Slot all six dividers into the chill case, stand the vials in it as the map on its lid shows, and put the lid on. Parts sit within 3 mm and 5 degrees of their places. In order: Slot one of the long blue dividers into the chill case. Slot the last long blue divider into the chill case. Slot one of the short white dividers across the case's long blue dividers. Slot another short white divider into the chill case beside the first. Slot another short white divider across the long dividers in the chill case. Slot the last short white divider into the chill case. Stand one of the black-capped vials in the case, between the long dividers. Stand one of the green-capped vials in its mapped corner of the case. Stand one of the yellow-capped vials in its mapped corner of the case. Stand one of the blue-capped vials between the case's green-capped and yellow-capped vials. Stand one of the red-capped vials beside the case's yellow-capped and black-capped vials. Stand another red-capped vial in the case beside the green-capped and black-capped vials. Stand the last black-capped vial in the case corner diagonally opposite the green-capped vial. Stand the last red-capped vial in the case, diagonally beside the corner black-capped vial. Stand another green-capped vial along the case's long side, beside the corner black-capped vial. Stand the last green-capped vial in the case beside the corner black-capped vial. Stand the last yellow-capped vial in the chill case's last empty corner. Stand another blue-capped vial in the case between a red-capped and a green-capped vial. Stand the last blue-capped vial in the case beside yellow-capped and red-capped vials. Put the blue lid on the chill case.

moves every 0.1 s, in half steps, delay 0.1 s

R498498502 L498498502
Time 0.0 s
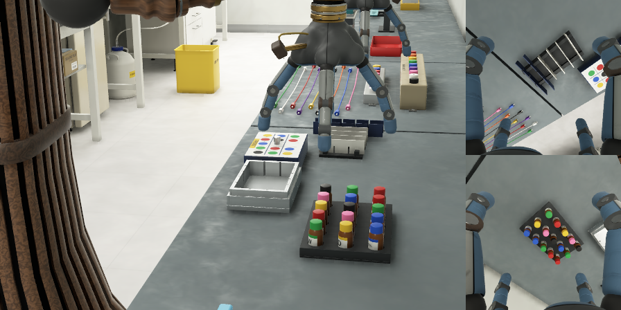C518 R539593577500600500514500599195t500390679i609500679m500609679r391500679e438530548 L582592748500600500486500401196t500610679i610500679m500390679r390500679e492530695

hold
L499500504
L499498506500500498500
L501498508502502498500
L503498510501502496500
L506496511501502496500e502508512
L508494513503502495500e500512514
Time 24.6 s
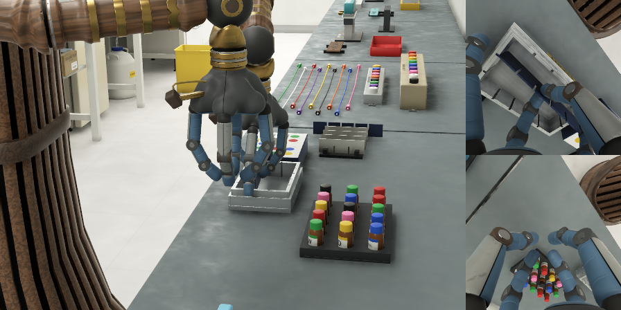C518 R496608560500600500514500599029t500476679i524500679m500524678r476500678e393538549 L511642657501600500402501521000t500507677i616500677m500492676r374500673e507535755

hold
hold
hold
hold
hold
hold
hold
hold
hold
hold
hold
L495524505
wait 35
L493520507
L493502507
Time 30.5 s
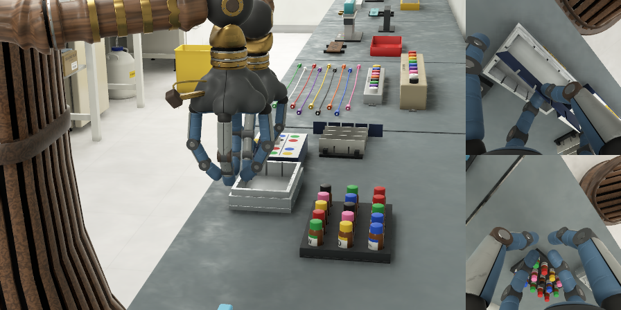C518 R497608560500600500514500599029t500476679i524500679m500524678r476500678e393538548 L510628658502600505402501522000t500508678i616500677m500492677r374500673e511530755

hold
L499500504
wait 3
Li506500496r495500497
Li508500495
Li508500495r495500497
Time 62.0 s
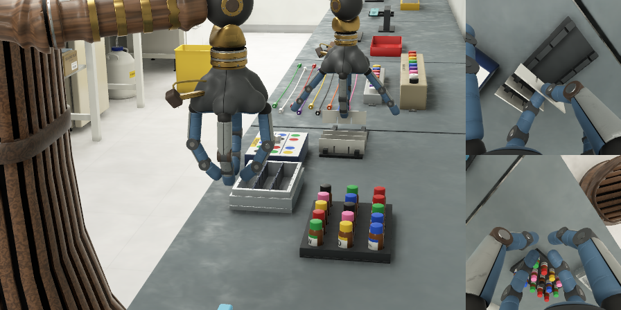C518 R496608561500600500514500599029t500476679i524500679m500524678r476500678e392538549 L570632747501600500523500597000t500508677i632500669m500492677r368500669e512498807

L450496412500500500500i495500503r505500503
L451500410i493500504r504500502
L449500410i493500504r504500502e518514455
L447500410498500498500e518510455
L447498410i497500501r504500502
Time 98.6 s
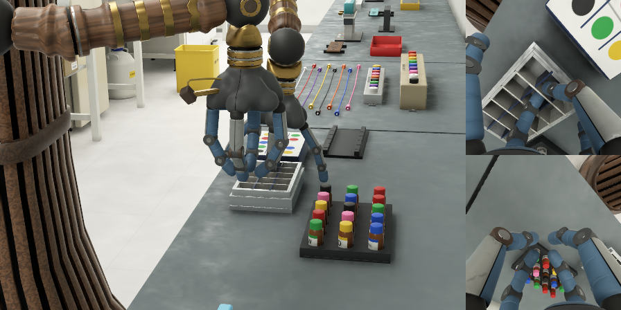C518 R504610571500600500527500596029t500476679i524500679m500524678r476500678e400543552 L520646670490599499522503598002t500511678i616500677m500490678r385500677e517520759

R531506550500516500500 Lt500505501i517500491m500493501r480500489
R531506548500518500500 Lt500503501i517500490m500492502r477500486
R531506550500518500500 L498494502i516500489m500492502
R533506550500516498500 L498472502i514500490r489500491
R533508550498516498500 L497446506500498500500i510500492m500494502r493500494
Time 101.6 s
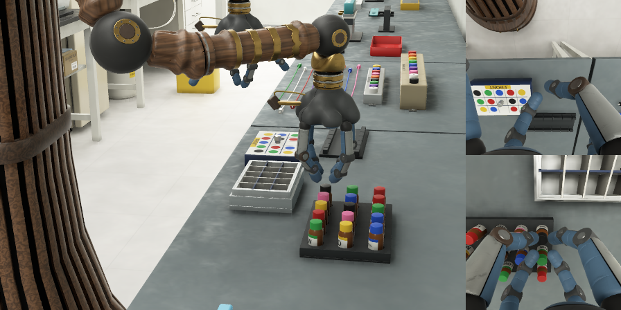C518 R545633628500600500583500555029t500476679i524500679m500524679r476500678e448557589 L502613759500600500447500584012t500516679i646500658m500484679r354500658e476490845

L498498498
R497500496
L499498496
R497500496
hold
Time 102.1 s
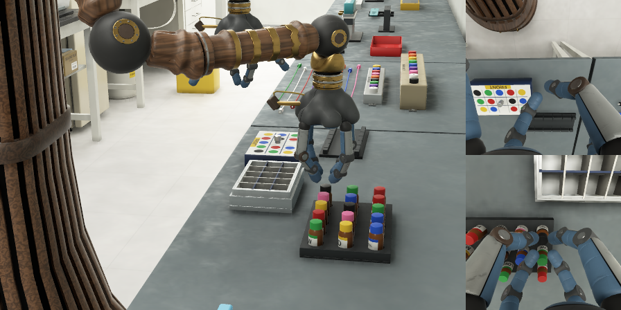C518 R545633628500600500583500555029t500476679i524500679m500524679r476500678e448558589 L503613759500600500447500585012t500516679i646500658m500484679r354500658e476490845

hold
hold
R497512496500504500500
R497524494500508500500
R497526496
R496522499
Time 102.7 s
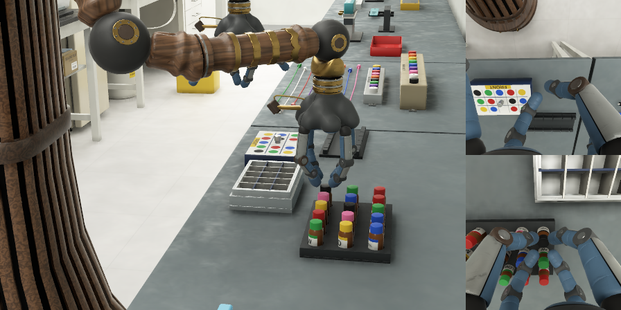C518 R545636628500600500585500553029t500476679i524500679m500524679r476500678e447558590 L503613759501600500447500585012t500516679i646500658m500484679r354500658e476490845

R496514499
hold
hold
R498498498500498500500t500503500i498500500m500498500r502500500
R498498498500494500500t500505500i496500500m500496500r504500500
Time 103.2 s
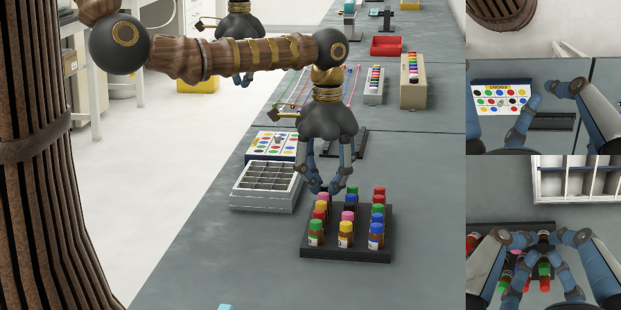C518 R545640628500600500585500553029t500476679i524500679m500524679r476500679e447559591 L503613759501600500447500585012t500516679i646500658m500484679r354500658e476490845

Rt500505500
Rt500505500i495500500m500495500r505500500
Rt500505500i495500500m500495500r505500500
Rt500500499i495500500m500501500r505500500
Rt500503498i496500498m500495498r504500498
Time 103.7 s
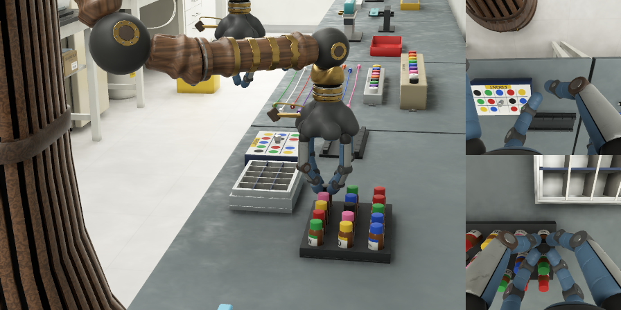C518 R545639628500600500584500555019t500482680i519500680m500520680r480500680e447558591 L503613759501600500447500585012t500516679i646500658m500484679r354500658e476490845

R498496498t500508495i490500493m500488493r510500493
R498474498t500513494i484500490m500482490r516500490
R494448503t500513494i483500490m500482490r517500490
R479436525t500512494
R464438549e493504505
R449462568e486512516
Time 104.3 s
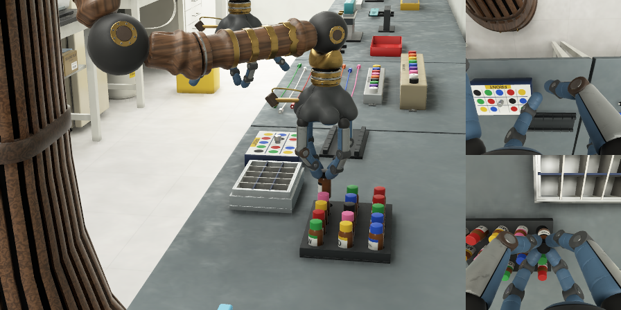C518 R543630630500600500584500555017t500483679i518500678m500519678r482500678e446559590 L503613759500600500447500585012t500516679i646500658m500484679r354500658e476490845

R440488581e478522531
R437500587e477524539
R439502583500502500500e479522537
R442502577e481518537
R447502570
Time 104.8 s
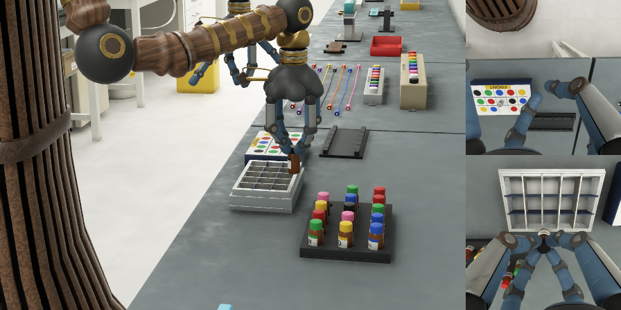C518 R528625652501600500584500554017t500483679i518500678m500519678r482500678e438565598 L503613759500600500447500584012t500516679i646500658m500484679r354500658e476490845

R459506556
R471512536
R482510519
R494502503
hold
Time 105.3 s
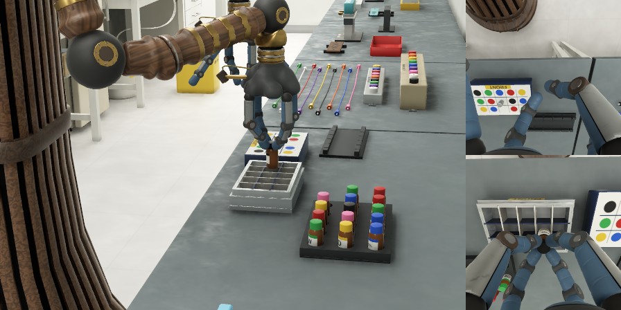C518 R518627666500600500584500554017t500483679i518500678m500519678r482500678e434568605 L503613759501600500447500585012t500516679i646500658m500484679r354500658e477490844

hold
R495514497500500502500
R493528495
R494536497
R496536499
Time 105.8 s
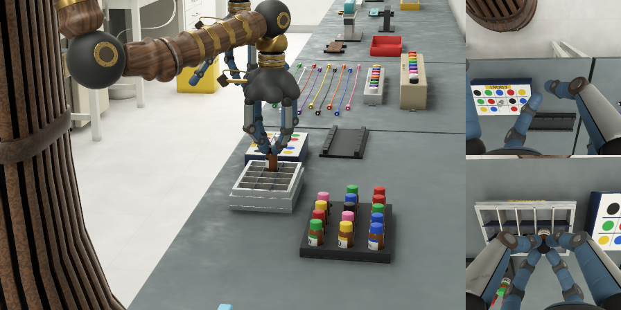C518 R518631665499600500584501554017t500483679i518500678m500519678r482500678e433568606 L503613759501600500447500585012t500516679i646500658m500484679r354500658e476490845

R496530499
R497520496
hold
R498500498
hold
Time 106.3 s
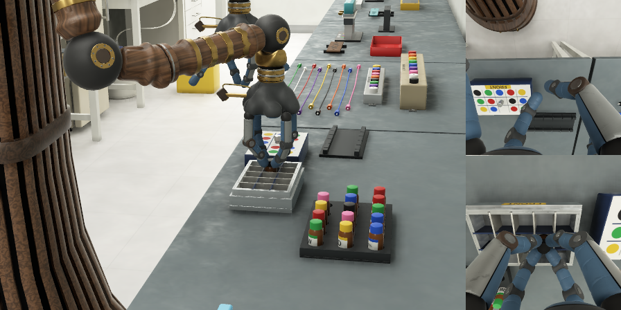C518 R518638665499600500584501554017t500483679i518500678m500519678r482500678e432569607 L503613759501600500447500585012t500516679i646500658m500484679r354500658e476490845

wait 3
R498500498500496500500t500509495i488499493m500487493r512500493
R498500498500494500500t500503499i496500498m500495498r504500498
Rt500499500i501500500m500501500r499500500
Rt500499500i501500500m500501500r499500500
R498500498t500498500i502500500m500502500r498500500
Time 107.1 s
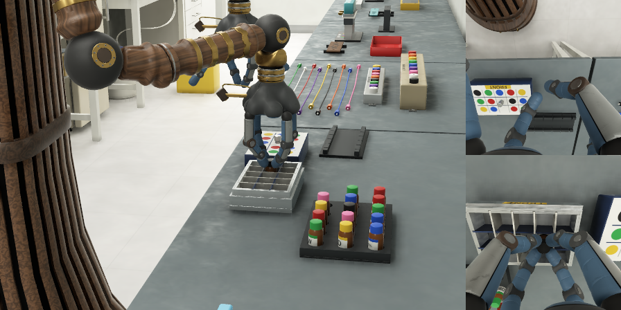C518 R518638665499600500583501556019t500482679i520500679m500520679r480500679e432569606 L503613759501600500447500585012t500516679i646500658m500484679r354500658e477490844

Rt500498500i502500500m500502500r498500500
R498498498t500496500i504500500m500504500r496500500
R497492496r497500500
R499470494t500497500i502500500m500501500
R508450487
R530456466t500499500i501500500e535484473
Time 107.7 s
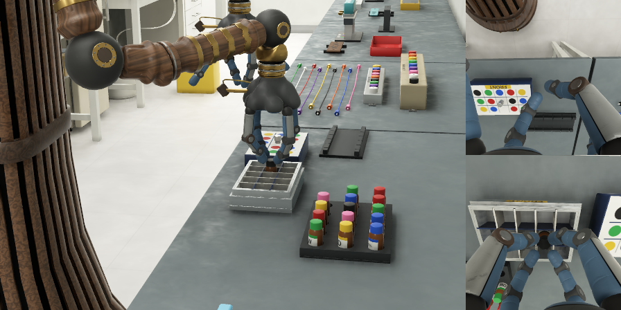C518 R519633665499600500583501556028t500477679i524500679m500524679r476500679e433569606 L503613759501600500447500585012t500516679i646500658m500484679r354500658e476490845

R553474444m500501500e545476464
R567488428m500501500e549472463
R569496426e548470465
R569498426502502498500e548468465
R567498426
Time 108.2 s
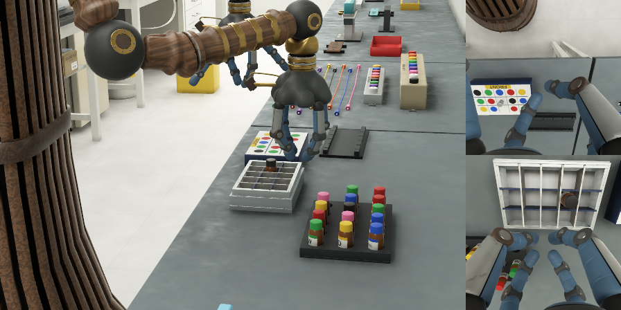C518 R535628648499600500583501556029t500476679i524500679m500525679r476500679e444562597 L503613759500600500447500585012t500516679i646500658m500484679r354500658e477490844

R565498429
R563500431
R560504435500502498500
R555508442
R536518457
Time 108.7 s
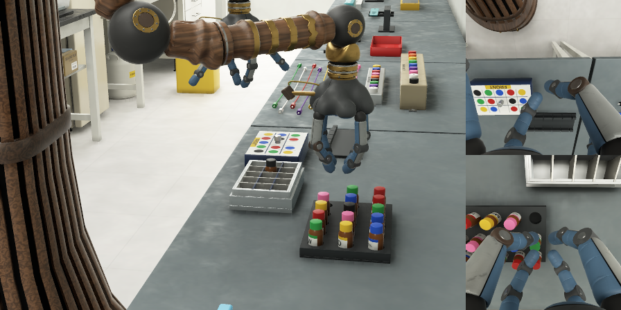C518 R554629629499600500584501555029t500476679i524500679m500525679r476500679e456554590 L503613759501600500447500585012t500516679i646500658m500484679r354500658e476490845

R519526475
R507520489
hold
R496498499
hold
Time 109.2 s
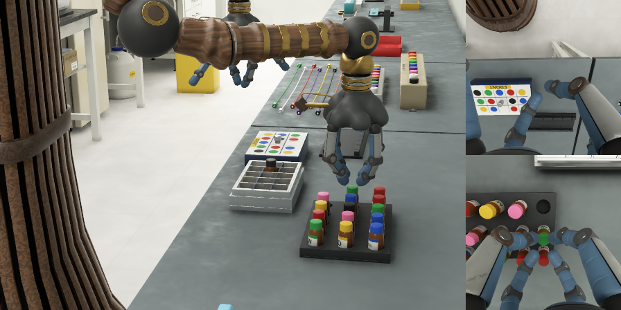C518 R558634625500600500584500555029t500476679i524500679m500525679r476500679e460551590 L503613759501600500447500585012t500516679i646500658m500484679r354500658e476490845

R498502498
R498512498500502500500
R496522499500504500500
R496524499
R496520499
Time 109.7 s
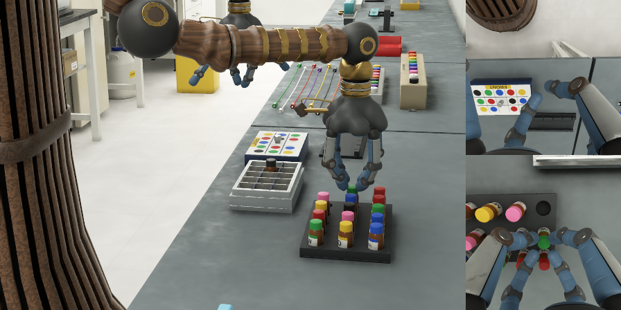C518 R558637625500600500585500553029t500476679i524500679m500525679r476500679e460551591 L503613759500600500447500585012t500516679i646500658m500484679r354500658e476490845

R496512499
hold
R498498498
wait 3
R498498498500498500500t500506500i496500500m500495500r504500500
R498498498500496500500e509492495
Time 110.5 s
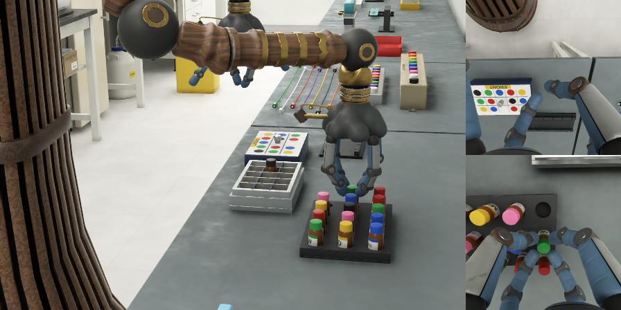C518 R558639625500600500585500553029t500476679i524500679m500525679r476500679e460552592 L503613759501600500447500585012t500516679i646500658m500484679r354500658e476490845

Rt500506500i496500500m500495500r505500500
Rt500506500i495500500m500494500r505500500
Rt500501499m500499499r505500500
Ri498500500m500500499r500500499
Rt500507496i494500496m500491495r507500496
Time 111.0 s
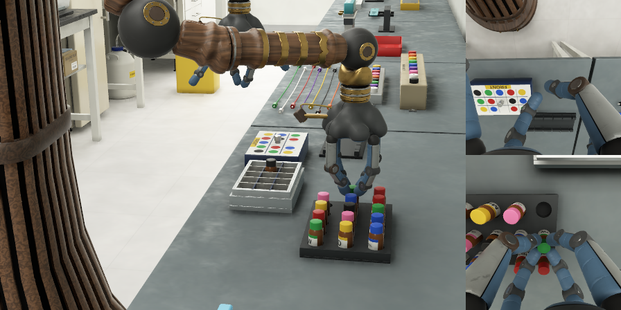C518 R558639625500600500584500555020t500482680i520500680m500521680r481500680e460551591 L503613759501600500447500585012t500516679i646500658m500484679r354500658e476490845

R498496498t500512494i487500492m500484492r513500492
R498472498t500515493i483500490m500479490r519500490
R494446503m500480490
R483436523t500513493i484499491
R468440547r517500490
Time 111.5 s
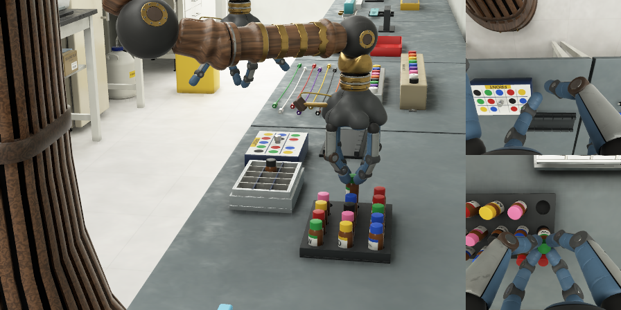C518 R558632626500600500584500555016t500484679i518501678m500520679r482500679e460551590 L503613759500600500447500585012t500516679i646500658m500484679r354500658e476490845

R457462566
R449486582e487516522
R443500588e488518528
R443502588e486520534
R445500586e489520536
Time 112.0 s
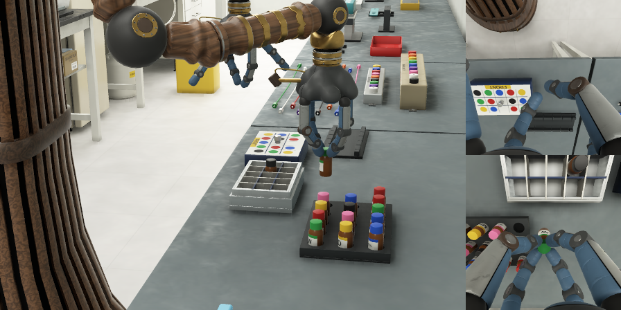C518 R545625647500600500584500555016t500484679i518501678m500520679r482500678e454556594 L503613759500600500447500585012t500516679i646500658m500484679r354500658e476490845

R447500582e490518534
R448500580e492516533
R453500571e494512531
R463506554
R475512538
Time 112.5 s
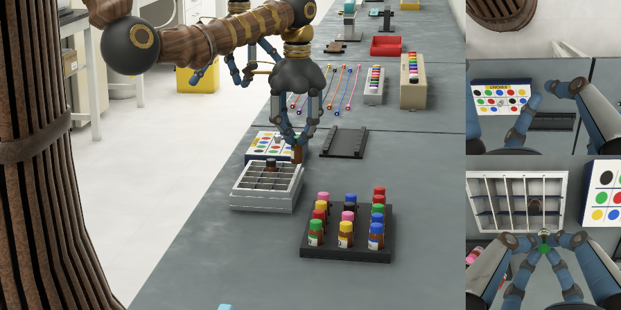C518 R532625669500600500584500555016t500484679i518501678m500520679r482500678e450562603 L503613759501600500447500585012t500516679i646500658m500484679r354500658e476490845

R486510518
hold
hold
hold
R495514497
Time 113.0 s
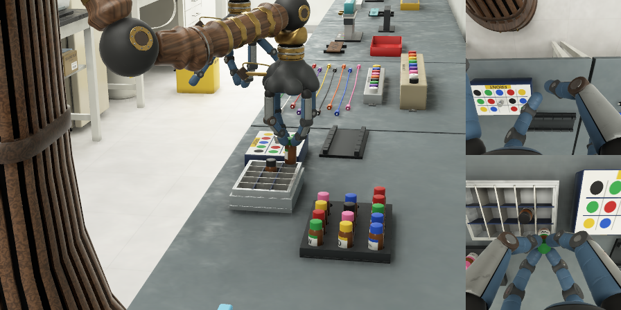C518 R529627672500600500584500554016t500484679i518501678m500520679r482500678e449563606 L503613759500600500447500585012t500516679i646500658m500484679r354500658e477490844

R494528497
R496534499
R498536498
R496530499
R496520499
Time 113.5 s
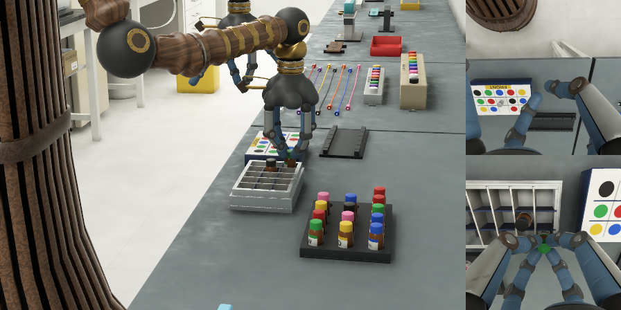C518 R529636672499600500584501555016t500484679i518501678m500520679r482500678e447564607 L503613759501600500447500585012t500516679i646500658m500484679r354500658e476490845

R498510498
hold
hold
hold
R497500496500498500500t500506497i492500496m500490495r509500496
R497500496500496500500t500500501i499500500m500499500r501500500
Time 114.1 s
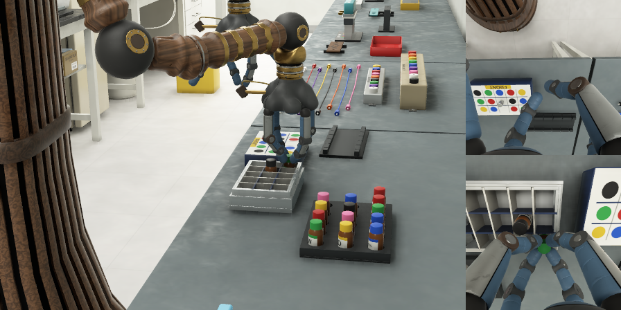C518 R529638672500600500584500555016t500484679i518500678m500520679r482500678e447564608 L502613759501600500447500585012t500516679i646500658m500484679r354500658e476490845

R498500498500496500500t500499500i501500500m500501500r499500500
R498500498t500499500i501500500m500502500r498500500
Rt500498499i502500499m500502499r498500499
Rt500498499i503500499m500503499r497500499
R498496498t500493499i506500500m500505500r495500500
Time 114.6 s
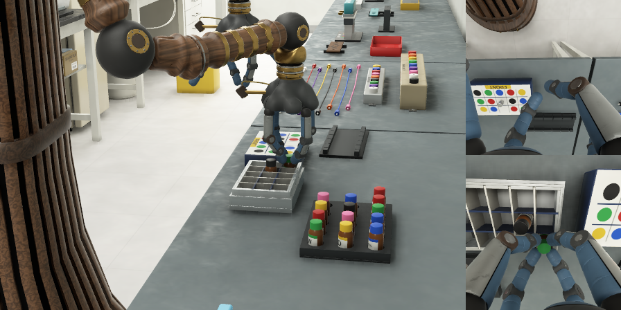C518 R529638672499600500583501556021t500481680i521501679m500522679r480500679e447564607 L503613759501600500447500585012t500516679i646500658m500484679r354500658e476490845

R498490498t500495500i505500501m500503500
R499470494i502500501m500501500r498500501e511492488
R500448484
R504450453m500499500
R510464422
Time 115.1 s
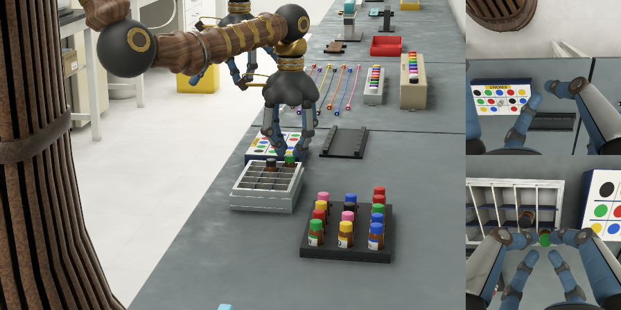C518 R529631671500600500583500556030t500475679i525501679m500525679r475500679e448563605 L503613759501600500447500585012t500516679i646500658m500484679r354500658e476490845

R513480403
R512494397500502500500e486492457
R514500395e488490455
R514498395e490488459
R512498397e491488461
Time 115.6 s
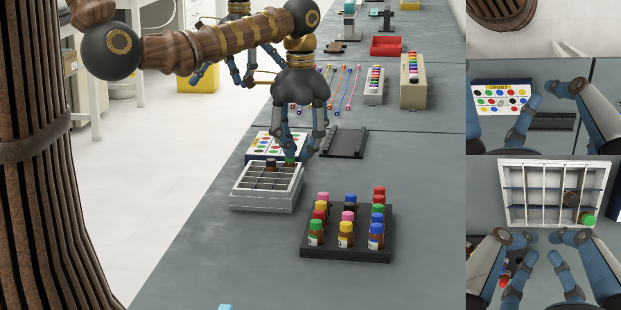C518 R533627645500600500583500556030t500475679i525501679m500525679r476500679e442562594 L503613759501600500447500585012t500516679i646500658m500484679r354500658e476490845

R512500397e495486460
R513502399500502500500e497484462
R513504403
R512510408
R509516418
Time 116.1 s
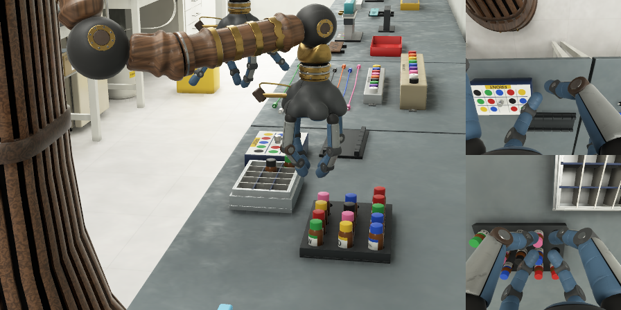C518 R538627618500600501583500555030t500475679i525501679m500525679r476500679e438559584 L503613759501600500447500585012t500516679i646500658m500484679r354500658e476490845

R506524443
R503530465
R500522486498502498500
hold
hold
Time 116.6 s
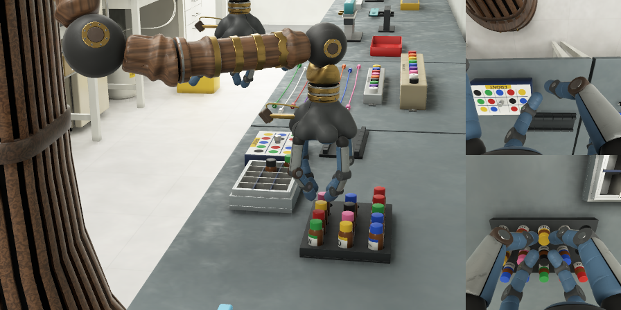C518 R540634604500600500584500555030t500475679i525501679m500525679r476500679e438557581 L503613759501600500447500585012t500516679i646500658m500484679r354500658e476490845

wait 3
R498500500
hold
R498498500
hold
hold
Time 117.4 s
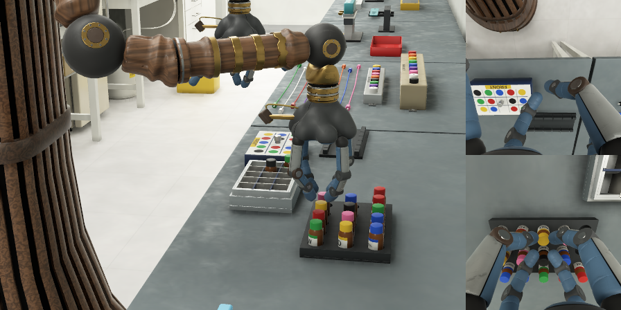C518 R540634604500600500584500554030t500475679i525501679m500525679r476500679e438558581 L503613759501600500447500585012t500516679i646500658m500484679r354500658e476490845

hold
R498512498500502500500
R498524498500504502500
R498526498
R498520498
R498510498
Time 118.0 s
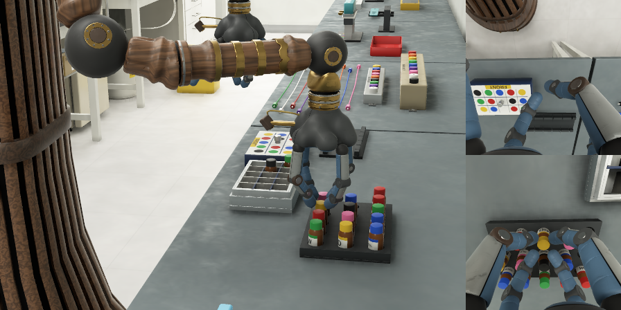C518 R540638604499600500585501553030t500475679i525501679m500525679r476500679e439558582 L503613759501600500447500585012t500516679i646500658m500484679r354500658e476490845

hold
hold
hold
R498500500500498498500t500506500i495499500m500495500r505500500
R498500500500494498500
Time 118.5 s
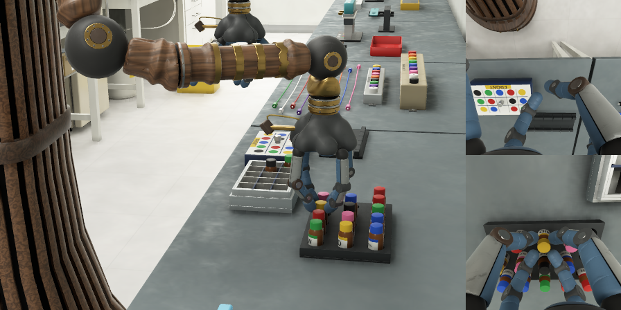C518 R540639604499600500585501553029t500475679i525501679m500524679r476500679e438558583 L502613759501600500447500585012t500516679i646500658m500484679r354500658e476490845

Rt500506500i495500500m500494500r506500500
Rt500506500i494500500m500494500r506500500
Rt500501499m500499499r506500499
Rt500504497i495500497m500494497r505500497
Rt500509495i489500493m500487493r511500493
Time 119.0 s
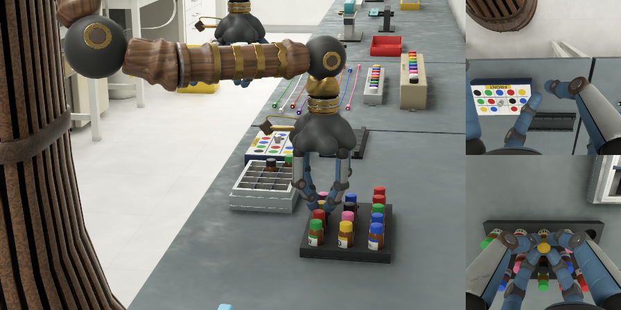C518 R540639604500600500583500555020t500481680i520500680m500520680r481500680e438558582 L503613759501600500447500585012t500516679i646500658m500484679r354500658e476490845

R498496498t500513493i483500489m500481490r517500489
R498472498t500513493i482500489m500481489r518500489e508490487
R496444501i483500490
R493426509
R487422522r517500490
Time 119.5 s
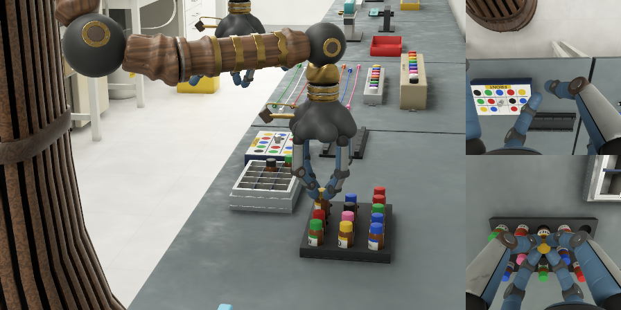C518 R540631604500600499583500555017t500483679i519500678m500519679r482500679e438557580 L503613759500600500447500585012t500516679i646500658m500484679r354500658e476490845

R480430543
R472444564
R467466581500500502500e505510522
R464484590e502514528
R460496594e499518536
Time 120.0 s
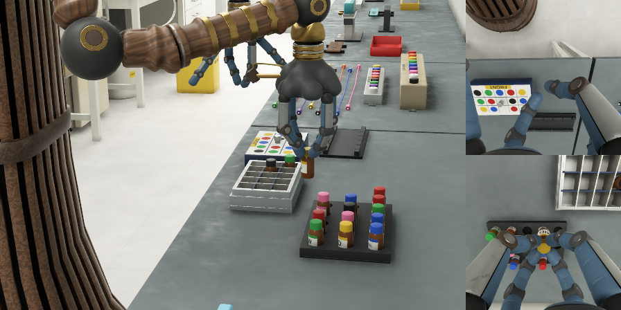C518 R533616621500600499584500555017t500483679i519500678m500519679r482500679e436559583 L502613759500600500447500584012t500516679i646500658m500484679r354500658e476490845

R460500594
R458500594
R460500592
R460500594
R460500592502502502500e503512540
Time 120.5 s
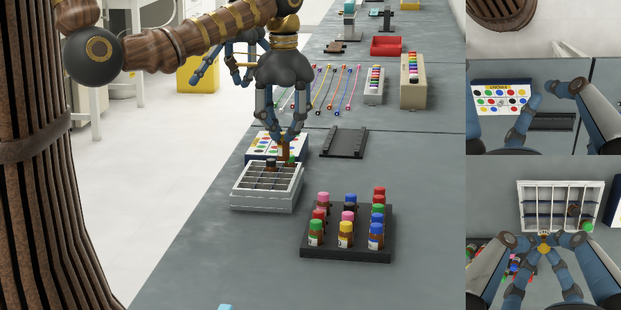C518 R523616648500600499584500555017t500483679i519500678m500519679r482500679e434565594 L503613759501600500447500585012t500516679i646500658m500484679r354500658e476490845

R460500592
R460504590
R464520580
R470538565
R481546539
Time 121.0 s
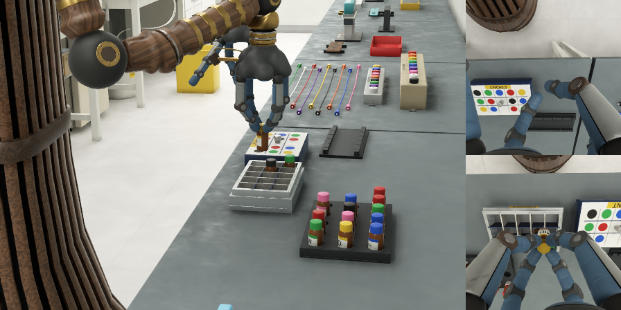C518 R513620672499600500584501554017t500483679i519500678m500519679r482500679e434568606 L503613759501600500447500585012t500516679i646500658m500484679r354500658e477490844

R490542517
R494524503
R496506499
hold
hold
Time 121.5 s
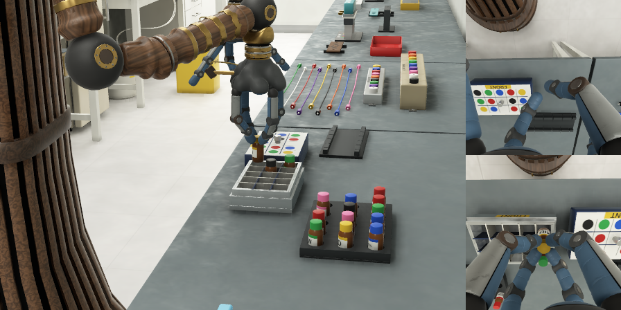C518 R511627677499600500584501554017t500483679i519500678m500519679r482500679e432570610 L503613759501600500447500585012t500516679i646500658m500484679r354500658e477490844

R497514496500500498500
R497530496e499500496
R495536497
R497534496
R496530499
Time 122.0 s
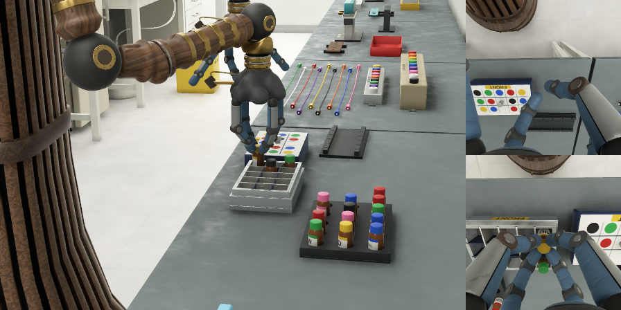C518 R511634676500600500584500554017t500483679i519500678m500519679r482500679e431570610 L503613759501600500447500584012t500516679i646500658m500484679r354500658e476490845

R498520498
R497510496
hold
hold
R498498498500496500500t500506497i491500495m500491495r509500495
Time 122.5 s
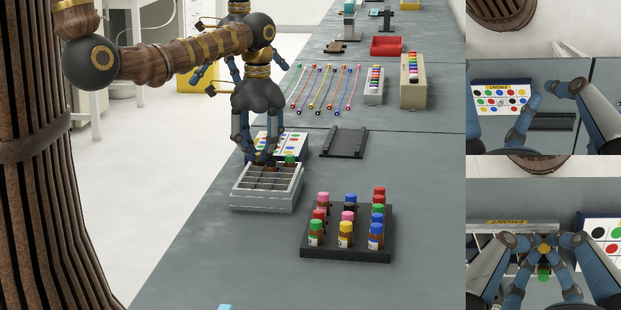C518 R511638676500600500584500554016t500483679i519500678m500519679r482500679e430570610 L503613759501600500447500585012t500516679i646500658m500484679r354500658e477490844

R498498498500494500500t500501500i499500500m500499500r501500500
Rt500499500i501500500m500501500r499500500
Rt500498500i501500500m500501500r499500500
Rt500498499i502500499m500502499r498500499
R498498498t500497499i502500499m500502499r498500499
Rt500495500i505500500m500505500r495500500
